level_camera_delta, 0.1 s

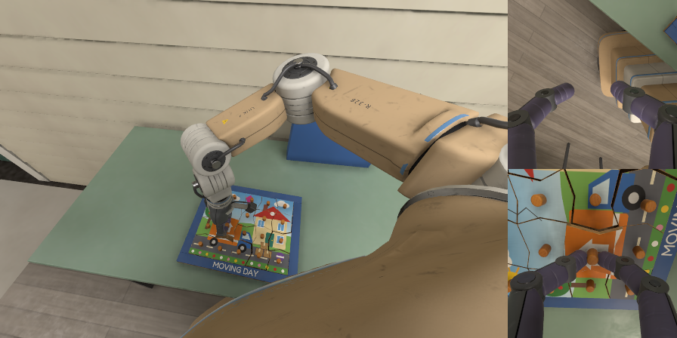R -78 559 235, 1 100 -1, -19 0 -98, 7, tips 0 -12 146, 0 12 147. L -401 301 29, 1 100 0, 87 -1 48, 35, tips 0 26 146, 0 -26 146. Base. Head -31 52. Camera 627, 0 78 62, 100 0 0

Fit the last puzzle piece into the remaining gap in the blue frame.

R493504499500501501493t500505498i500492497 L501500500500500500501t500501500i500500500 B500500500
